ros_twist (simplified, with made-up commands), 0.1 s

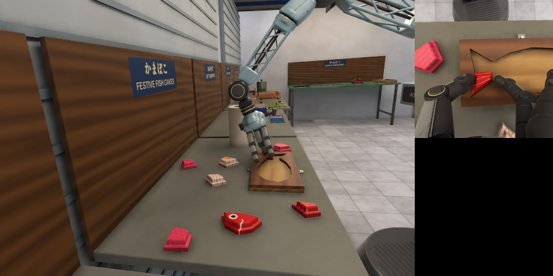R 671 -162 794, -39 13 -91, 30 95 1, 43, tips 0 -33 176, 30 126 155, 0 33 178, -30 126 155. Base. Camera 908 826 1127, 1 -97 -26, -100 0 -7

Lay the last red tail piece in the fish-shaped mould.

twist: {linear: {x: -0.008, y: 0.011, z: 0.070}, angular: {x: 0.00, y: 0.00, z: 0.00}}
gripper: {position: 0.046}
thumb: {thumb_x: 0.000, thumb_y: 0.000, thumb_z: 0.000}
index: {index_x: 0.000, index_y: 0.000, index_z: 0.000}
middle: {middle_x: 0.000, middle_y: 0.000, middle_z: 0.000}
ring: {ring_x: 0.000, ring_y: 0.000, ring_z: 0.000}
cmd_vel: {linear: {x: 0.000, y: 0.000}, angular: {z: 0.00}}
